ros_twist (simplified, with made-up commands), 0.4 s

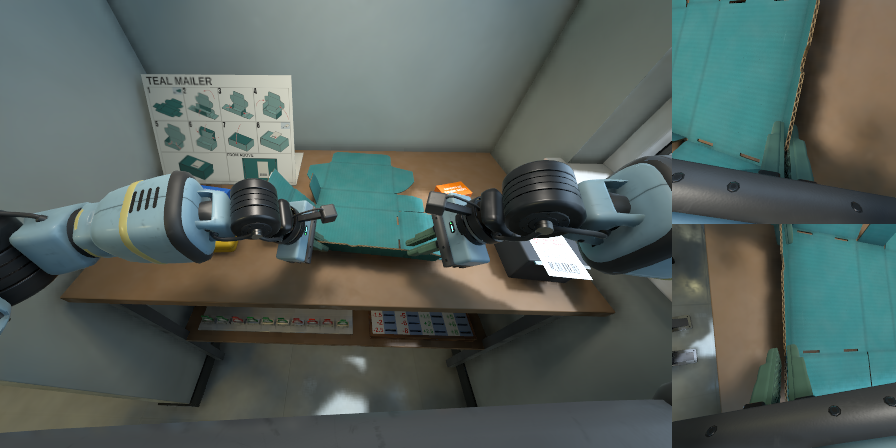R 459 -168 95, 30 42 -86, 94 2 34, 9. L 509 15 43, 29 -45 -85, -91 15 -39, 3. Base. Head -2 49. Camera 208 -4 456, 66 -3 -75, -4 -100 0

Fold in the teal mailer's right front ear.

right_twist: {linear: {x: -0.029, y: -0.063, z: 0.001}, angular: {x: -0.73, y: 0.60, z: 1.13}}
right_gripper: {position: 0.003}
left_twist: {linear: {x: 0.000, y: 0.000, z: 0.000}, angular: {x: 0.00, y: 0.00, z: 0.00}}
left_gripper: {position: 0.000}
cmd_vel: {linear: {x: 0.000, y: 0.000}, angular: {z: 0.000}}
head: {pan: 0.00, tilt: 0.00}
